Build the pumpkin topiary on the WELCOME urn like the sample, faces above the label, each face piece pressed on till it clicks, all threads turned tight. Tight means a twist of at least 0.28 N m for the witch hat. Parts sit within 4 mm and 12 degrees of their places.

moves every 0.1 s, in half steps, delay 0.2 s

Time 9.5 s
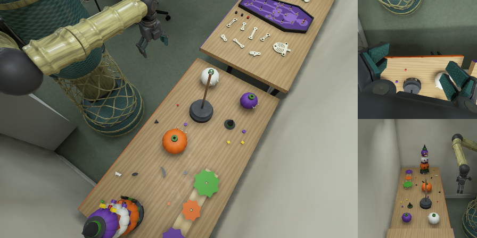C568 R470671411499600499579501561112e398592318

hold
R500506500
R500518500e500518500
R500536500e500536500
R500548500e500546500
R500546500e500544500
R500542500e500544500
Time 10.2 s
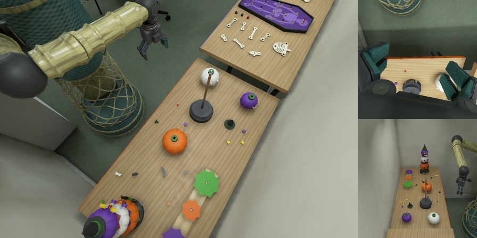C568 R470677411499600499579501561112e398596318

R500530500e498536500
R500514500e498520500
hold
hold
hold
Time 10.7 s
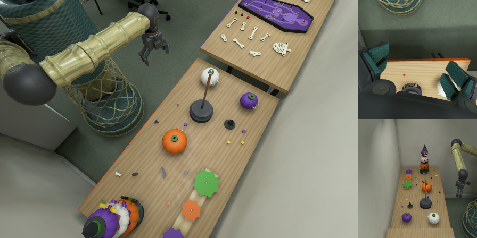C568 R470685411499600499579501561112e398606318

hold
hold
B501500506
B503500517
B505500529
R501502502 B507500540
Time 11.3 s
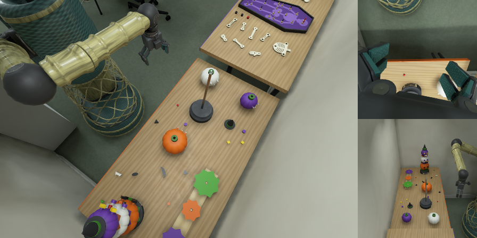C568 R470684412500600499579501562112e398606318

B508500550
B510501558
R501500502 B511501566
R501500502 B512501571
B513501575
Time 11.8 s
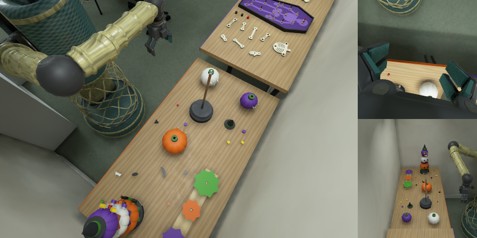C568 R476684431500600499568501573112e421606326

B513501578
B513501578
B513501576
B513501573
B512501567
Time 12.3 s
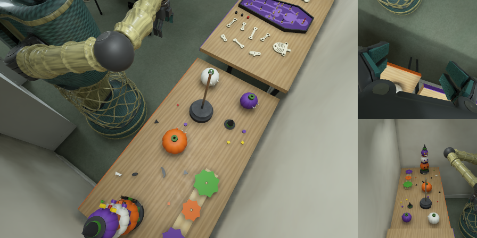C568 R480685465500600499545501589112e455606349

B510501559
B508501551
B507501541
R500500498 B505500530
B503500518
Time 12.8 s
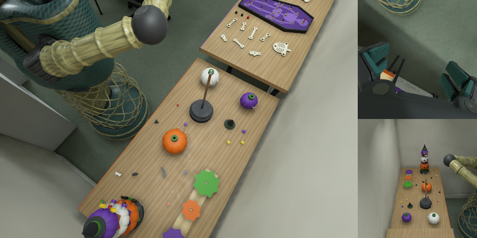C568 R476685492500600499524501597112e479606376

hold
R499498498
hold
hold
hold
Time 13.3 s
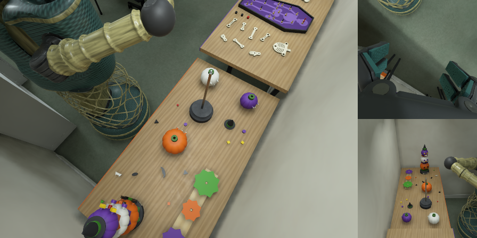C568 R473685500500600499516501599112e484606383

R501500486500508498500
R505500464499518496500
R512500433498530493500
R516502409498538493500
R517502397498544491500
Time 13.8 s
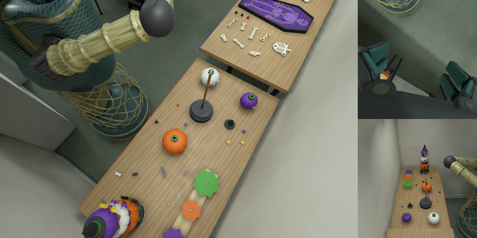C568 R474684497502600499523501597112e483604379

R517502393498548489500
R517500397498550489500
R518502401498550489500
R517502403498550489500
R517502405498550489500
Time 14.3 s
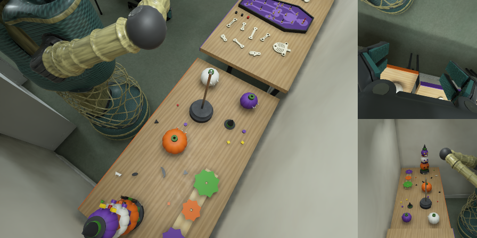C568 R478685470510599496560498580112e477595356

R516502407499552487500
R518502408499552487500
R518502410499552487500
R518502410499552485500
R518504410501552486500e462484444
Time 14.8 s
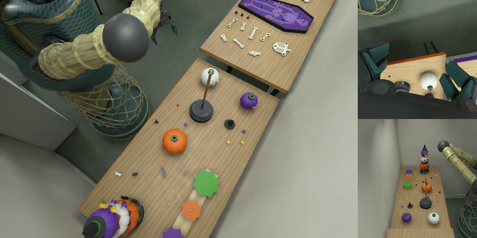C568 R482686446517598490588490547112e466587338

R518504408501552486500e463490442
R518504410501552486500e461490447
R519504412500552484500e462490452
R520502410502552482500
R520504410502552482500
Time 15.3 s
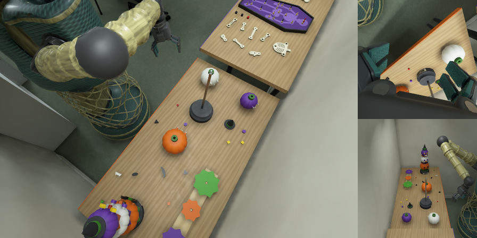C568 R487687419523596481597476495112e455582322

R522506407502552482500
R524506409502550482500
R524504409502550482500
R522506407502550482500e465512450
R524508407503550480500
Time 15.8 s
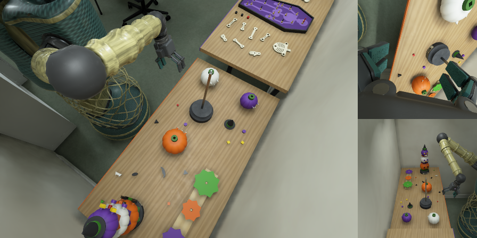C568 R493688394527592472578462450112e444582308

R526508408503550480500
R526506408503550478500
R526506410503550478500
R528508408504550476500e471524458
R530508409504550476500e473528457
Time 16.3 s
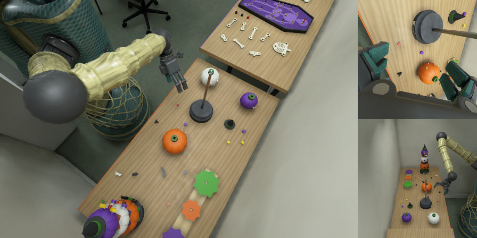C568 R499690368528588462538453420112e434585294

R529510406504548476500
R530510409504548476500
R530510409504548476500
R533508405504548476500
R532510403502548476500
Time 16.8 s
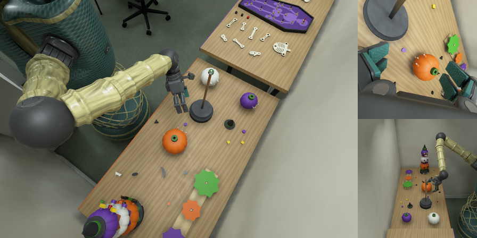C568 R506693343527584453487455412112e426592283

R534512401502546474500
R536512402502544474500e484536472
R534512401502544476500
R535514397502544476500
R537516396502542474500
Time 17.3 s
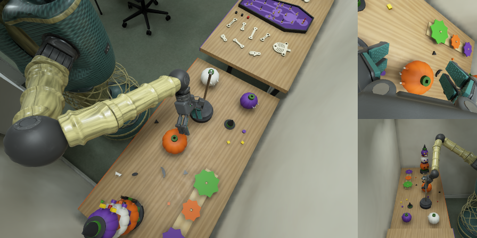C568 R514696319524580446445465424112e420600275

R538518394500540475500
R538520392500540475500
R540528392501536478500
R540534392501532480500
R535544406498528481500
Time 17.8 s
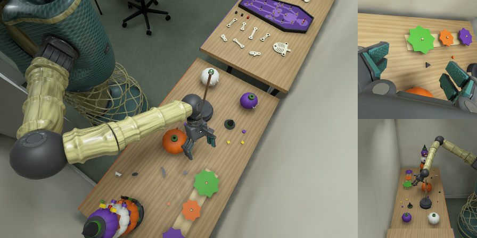C568 R524701288517577438412485456112e418608270

R530548425497522485500
R519542455498514489500
R509532480499506494500
R503516497
hold
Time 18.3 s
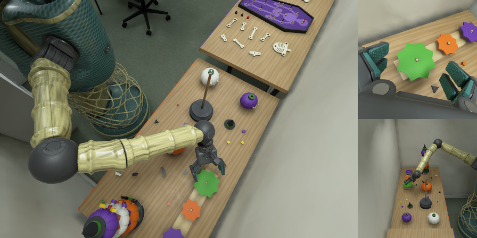C568 R532713265513574435402499479112e421617268

R501498504500500500500
hold
R500500500
R500508500
R499518498
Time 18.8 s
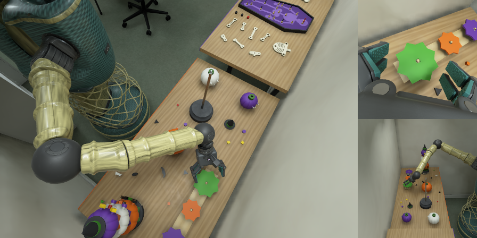C568 R532715264513574434402500480112e422618268

R493530494500502500500
R490540491
R493542494
R499536498e509522498
R500524500
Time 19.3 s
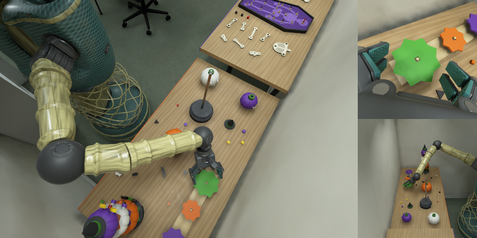C568 R531721263513574434402500481112e423621268

R498512500
hold
R500500502
R501498502500500500475
hold
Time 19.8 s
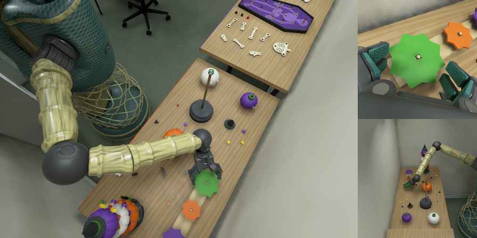C568 R531727262513574434402500481112e424624267

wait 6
R500498502
hold
hold
R500486502
R500470502
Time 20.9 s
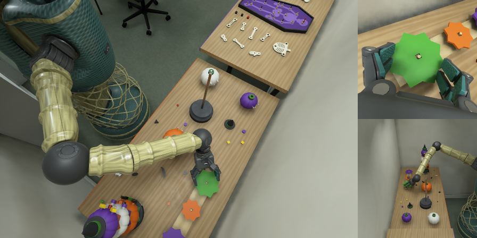C568 R531727262513574434402500481095e425624268

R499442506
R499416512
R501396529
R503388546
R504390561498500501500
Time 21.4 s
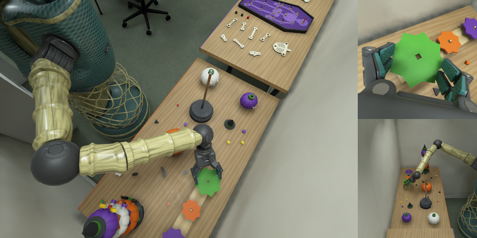C568 R531713264513574434402500480095e421619267

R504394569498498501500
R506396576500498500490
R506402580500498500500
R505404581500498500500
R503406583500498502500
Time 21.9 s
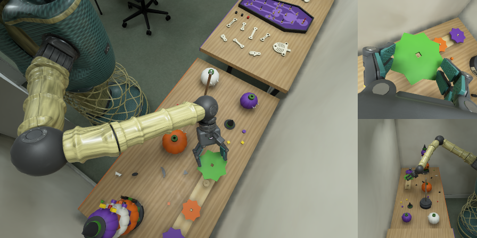C568 R532684281514574434402500479094e419606272

R502406585500496502500e512454534
R504408587500496500500e514458534
R503412589
R501414591500498500500
R498418594500496500500
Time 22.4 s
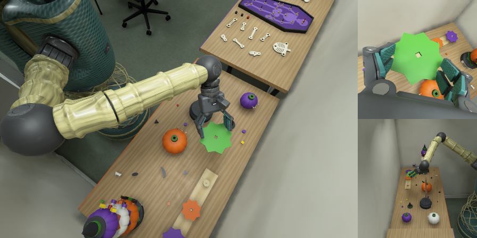C568 R533662302516574435403500476094e422593280

R497420598502496500500
R496424602502496500500
R494432603
R493436607500496502500
R492446609e514440577
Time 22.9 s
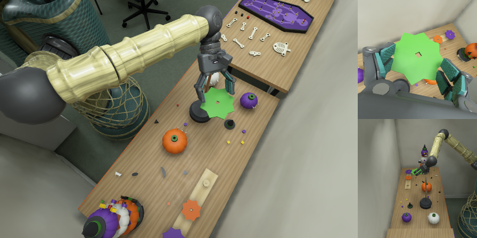C568 R533638330518575436404500473094e427580293

R491464607500498500500e512442579
R491484599e518462564
R494518567502498500500
R498542533
R500542510
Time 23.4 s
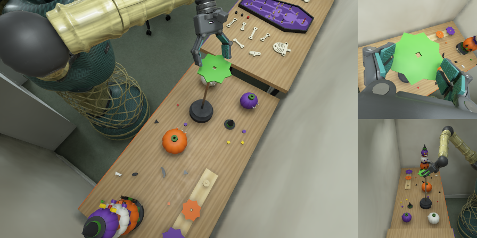C568 R531628356519574436404500471094e432566313

R500526502
R500512502
hold
hold
hold
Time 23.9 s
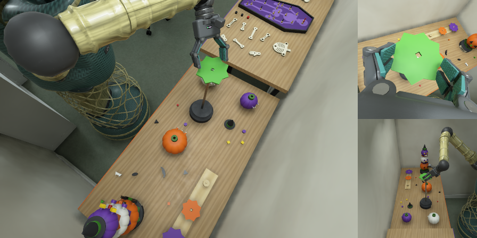C568 R530636360519575437405499470094e435568314

hold
R498502501
R497506503
R499508504
R500510502
R500510502
R500508500
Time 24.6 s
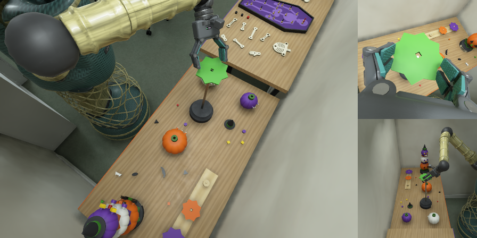C568 R530637361519575437405500470094e435568314

R500508500
R500510502
R500510502
R500508500
R500508500
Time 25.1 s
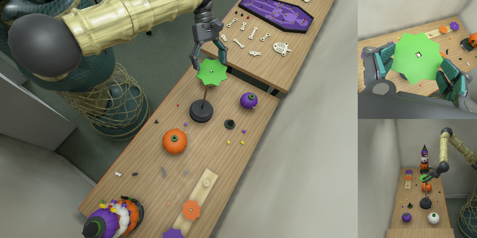C568 R530640361519575437405500470094e436569314

R500510500
R500510500
R500508500
R500506500500500498500
hold
